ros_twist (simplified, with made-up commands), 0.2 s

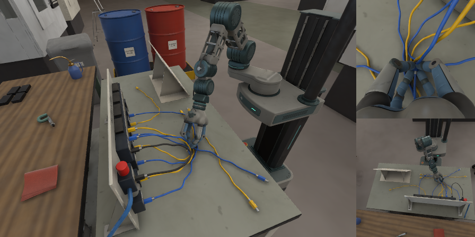R 524 152 31, 42 47 -78, 16 -88 -44, 13, tips 0 -14 158, 14 0 158, 0 18 156, -17 0 156. Base. Camera 693 653 632, -18 -74 -65, -96 28 -6

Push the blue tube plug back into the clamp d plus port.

twist: {linear: {x: 0.000, y: 0.000, z: 0.009}, angular: {x: 0.00, y: 0.00, z: 0.00}}
gripper: {position: 0.000}
thumb: {thumb_x: 0.000, thumb_y: 0.005, thumb_z: -0.002}
index: {index_x: -0.006, index_y: 0.000, index_z: -0.003}
middle: {middle_x: 0.000, middle_y: -0.006, middle_z: -0.003}
ring: {ring_x: 0.006, ring_y: 0.000, ring_z: -0.003}
cmd_vel: {linear: {x: 0.000, y: 0.000}, angular: {z: 0.00}}
